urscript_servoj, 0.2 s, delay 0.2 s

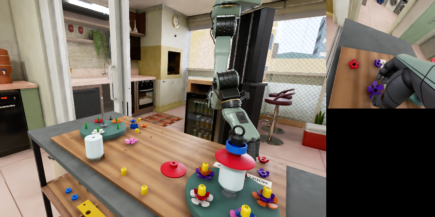R joints -56 12 108 14 -97 -28, 307 438 47, -1 -18 -98, 2 98 -18, 41, tips 19 26 149, 30 86 150, 8 86 149, -13 48 80. Torso joints 715. Base. Camera 725 826 345, -33 -91 -26, -94 33 3
servoj([-0.9701, 0.2013, 1.8890, 0.2520, -1.6907, -0.4944])
rq_move(164)
set_thumb([0.019, 0.026, 0.149])
set_index([0.030, 0.086, 0.150])
set_middle([0.008, 0.086, 0.149])
set_ring([-0.013, 0.048, 0.080])
set_torso([0.715])
set_base([0.000, 0.000, 0.0000])

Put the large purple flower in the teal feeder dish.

servoj([-0.9695, 0.1886, 1.8670, 0.2512, -1.6550, -0.5048])
rq_move(209)
set_thumb([0.020, 0.031, 0.149])
set_index([0.030, 0.079, 0.150])
set_middle([0.008, 0.080, 0.150])
set_ring([-0.013, 0.049, 0.079])
set_base([0.000, 0.000, 0.0002])
